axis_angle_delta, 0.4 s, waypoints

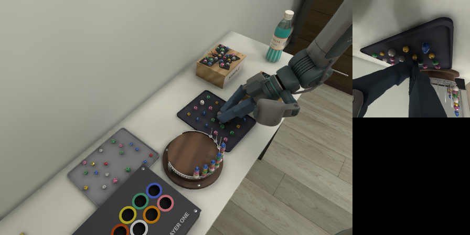R 455 -307 27, 67 38 -64, -46 89 5, 0. Base. Camera 410 145 565, 25 -58 -78, -92 -39 0

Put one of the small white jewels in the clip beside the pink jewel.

position: 0.4 0.3 0.1
base: 0.0 0.0 0.0
